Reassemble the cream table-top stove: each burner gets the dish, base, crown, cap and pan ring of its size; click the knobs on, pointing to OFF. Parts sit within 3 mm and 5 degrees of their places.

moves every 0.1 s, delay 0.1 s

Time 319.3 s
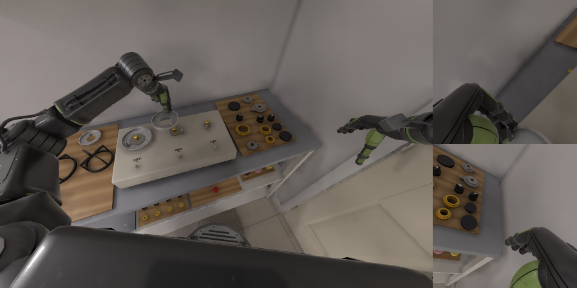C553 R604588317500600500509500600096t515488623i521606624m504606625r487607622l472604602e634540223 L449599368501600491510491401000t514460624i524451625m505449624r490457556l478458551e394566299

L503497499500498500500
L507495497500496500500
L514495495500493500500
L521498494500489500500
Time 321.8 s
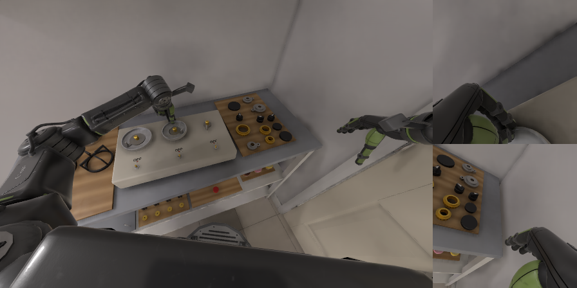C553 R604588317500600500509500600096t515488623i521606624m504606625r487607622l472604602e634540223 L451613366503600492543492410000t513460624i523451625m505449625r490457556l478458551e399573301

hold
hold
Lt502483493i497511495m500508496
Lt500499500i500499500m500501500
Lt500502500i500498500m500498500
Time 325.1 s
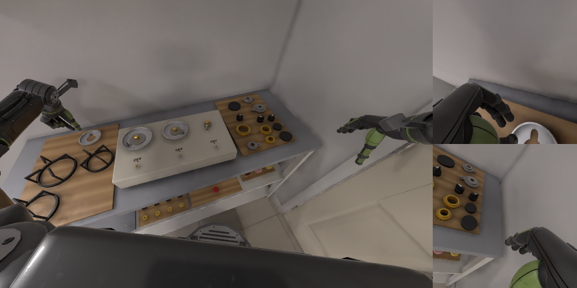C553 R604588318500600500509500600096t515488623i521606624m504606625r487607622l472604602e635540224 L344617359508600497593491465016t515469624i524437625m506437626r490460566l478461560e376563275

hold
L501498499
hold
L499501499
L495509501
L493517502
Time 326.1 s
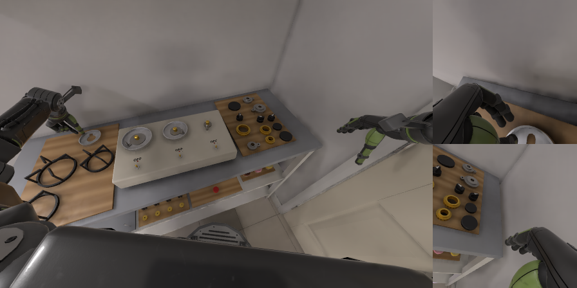C553 R604588318500600500509500600096t515488623i521606624m504606625r487607622l472604602e635540224 L342626360509600497593491465016t515469624i524437625m506437626r490460566l478461560e379566278

L500509498
Lt500495500i500505500m500506500
L500502499t500494500i500505500m500506500
Lt500494500i500505500m500506500
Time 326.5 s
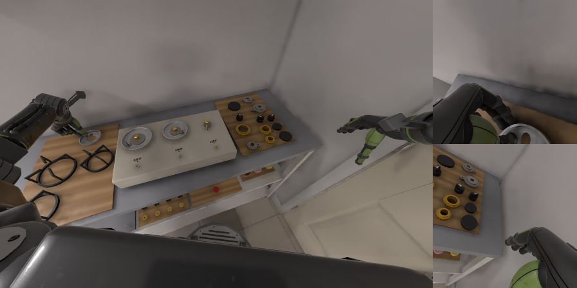C553 R604588318500600500509500600096t515488623i521606624m504606625r487607622l472604602e634540224 L341630360508600497593491465009t515466625i524442625m506442626r490460566l478461560e379568279

Lt500493499i500505500m500506499
Lt500492498m500503498
Lt501481493i498507497m499508495r500500498l501500498
Lt503470486i496513494m499514492r500500497
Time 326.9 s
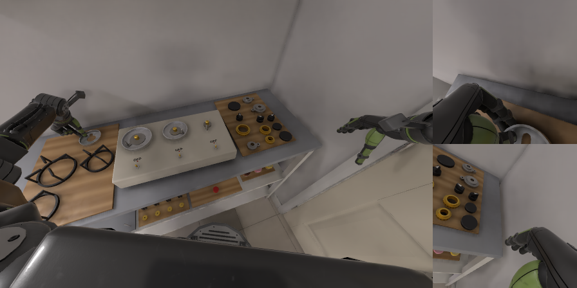C553 R604588318500600500509500600096t515488623i521606624m504606625r487607622l472604602e635540224 L341629360508600497593491465002t515463625i524446626m507446626r490460566l478461560e379568279

Lt505466481i496516491m498517490l501500497
Lt505468482r500500497l501500497
Lt504467482i497516492m495517490r500500497
L501500499r500500497l500500498
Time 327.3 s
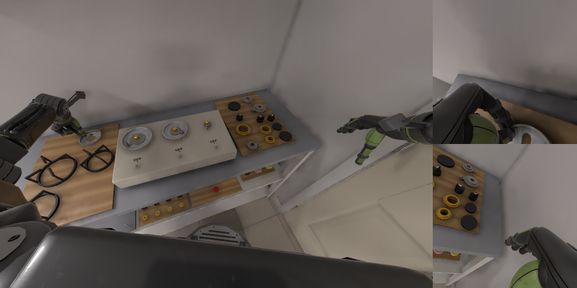C553 R604588318500600500509500600096t515488623i521606624m504606625r487607622l472604602e635540224 L341630360508600497593491465000t515458624i520448624m508447625r490460563l479461557e379568279

L501499499m497518490r500500497l500500498
L500498499i492511495l500500498
L500496499r500499497l500499498
L500494499t505467482i493512494l500499498
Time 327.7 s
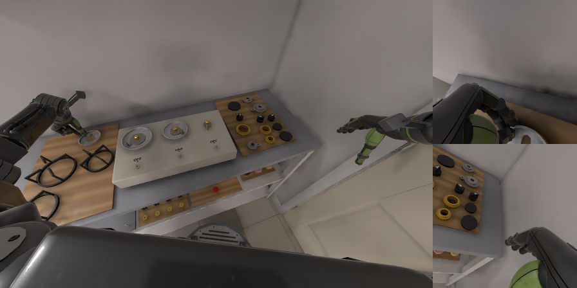C553 R604588318500600500509500600096t515488623i521606624m504606625r487607622l472604602e635540224 L341630360508600497593491465000t515459624i527450624m506447625r491460559l479461554e379568279

L500494499t505468483i497516492m499516490
L500495499t504476488i499513494m499512493r499499498l500499498
L501492499500501500500t503477489m500510494
L502482499500505500500r499499499l500499499
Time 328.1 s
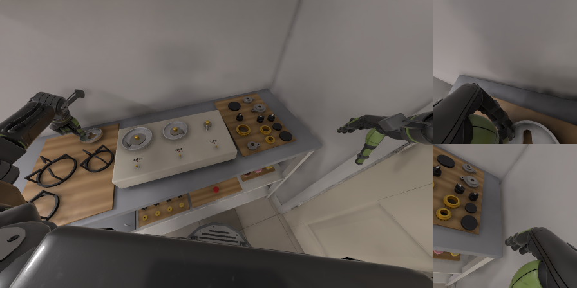C553 R604588318500600500509500600096t515488623i521606624m504606625r487607622l472604602e635540224 L341628360508600497593491465000t515459624i518447625m505449624r490459557l479460552e379567279

L505472499500510500500t501476489r500498499l500499500
L512467498500516500500t500473487m497513493
L520468498500520500500t501470485i498514494m496515492
L526471498500522500500t502467482i497516492m497516490
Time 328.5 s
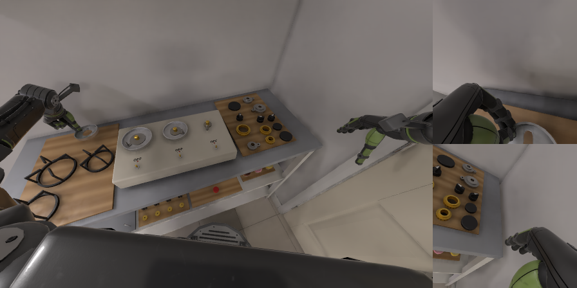C553 R604588317500600500509500600096t515488623i521606624m504606625r487607622l472604602e635540223 L344619360507600496587491452000t517459624i522447625m508448625r490457556l478458551e376564275

L531475498500523499500
L534479498500523499500i495514493
L535481498500523500500i493510496
L536484497500523500500
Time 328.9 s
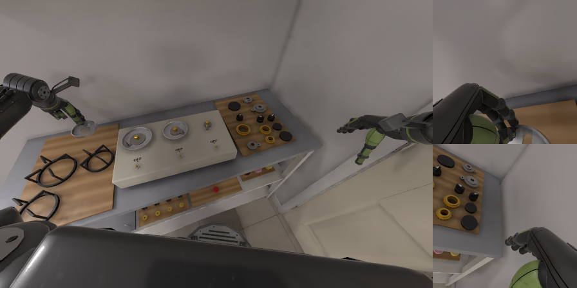C553 R604588318500600500509500600096t515488623i521606624m504606625r487607622l472604602e635540224 L356608360506600493567491426000t516459624i527449624m506449625r490457556l478458551e373559268

L536485497500523499500t502467482i496515493m499515491
L537486497500523499500t501468483i496517491
L537487498500523499500
L538489498500523499500i495514493
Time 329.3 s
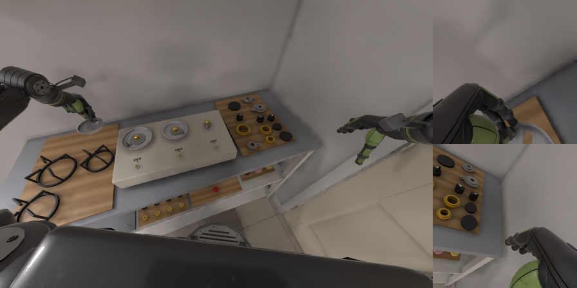C553 R604588318500600500509500600096t515488623i521606624m504606625r487607622l472604602e635540224 L372602359503600492538491408000t516458624i525448625m506449625r490457556l478458551e371556265

L539490498500523499500i498517492
L539490497500523500500
L538491497500523500500i495514494e501498505
L538492497500523499500t501467482i494511495
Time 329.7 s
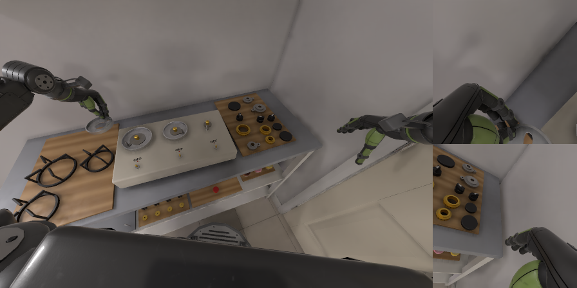C553 R604588318500600500509500600096t515488623i521606624m504606625r487607622l472604602e635540224 L388598358500600491504491400000t516459624i526450624m507449625r490457556l478458551e372557265

L538492497500523499500
L539493497500523500500i495513494
L538493498500522500500
L539494497500522499500t500467482i497515492
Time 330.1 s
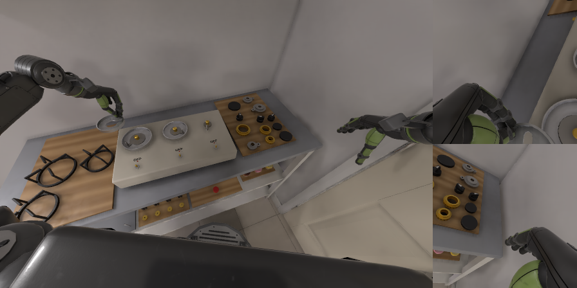C553 R604588318500600500509500600096t515488623i521606624m504606625r487607622l472604602e635540224 L405595358497600492470491405000t516459624i523448625m507449625r490457556l478458551e373557269

L539495497500523500500i498517492
L538495497500523500500
L538495497500523500500i496515493
L538496497500523500500i494510495m498516490
